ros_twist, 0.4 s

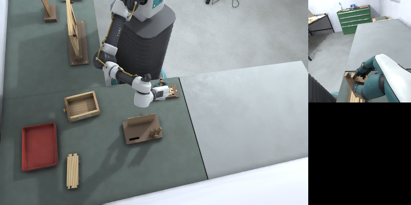R 401 -302 1032, -48 53 -70, 74 67 0, 8, tips 16 35 124, 24 58 125, 6 58 125, -10 41 60, -21 41 55. Base. Camera 672 -819 2078, -19 36 -91, 72 68 11

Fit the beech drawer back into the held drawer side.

twist: {linear: {x: -0.133, y: -0.021, z: -0.140}, angular: {x: 0.02, y: 0.01, z: 0.43}}
gripper: {position: 0.000}
thumb: {thumb_x: 0.000, thumb_y: 0.000, thumb_z: 0.000}
index: {index_x: 0.000, index_y: 0.000, index_z: 0.000}
middle: {middle_x: 0.000, middle_y: 0.000, middle_z: 0.000}
ring: {ring_x: 0.000, ring_y: 0.000, ring_z: 0.000}
little: {little_x: 0.000, little_y: 0.000, little_z: 0.000}
cmd_vel: {linear: {x: 0.000, y: 0.000}, angular: {z: 0.000}}
